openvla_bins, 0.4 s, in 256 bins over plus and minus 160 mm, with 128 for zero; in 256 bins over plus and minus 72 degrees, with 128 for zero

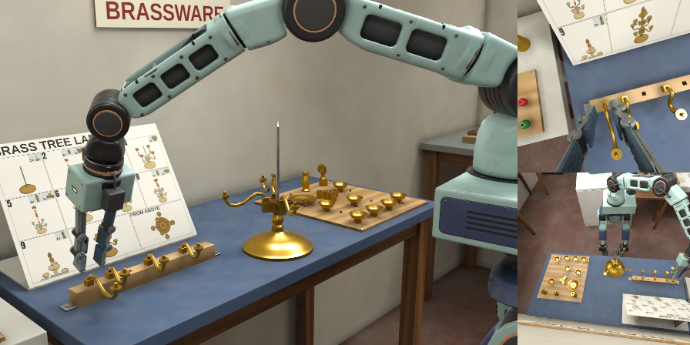R -303 150 1007, -25 86 45, 69 -17 70, 27. Base. Camera 460, -1 -97 -23

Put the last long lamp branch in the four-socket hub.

123 147 138 128 128 128 51 128 128 128
